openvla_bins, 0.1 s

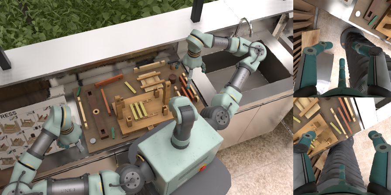R 218 -118 1356, 0 57 82, 76 53 -37, 141, tips 0 -78 146, 68 39 147, -68 39 147. L -302 198 1134, 1 55 84, 27 -81 52, 56, tips 0 35 147, 31 -18 147, -31 -18 147. Base. Camera 1352, 0 -57 -82

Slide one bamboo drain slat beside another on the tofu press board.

126 129 128 126 130 133 253 128 128 128 128 128 128 128 128 128 127 129 127 128 128 127 100 128 128 128 128 128 128 128 128 128 128 128 128
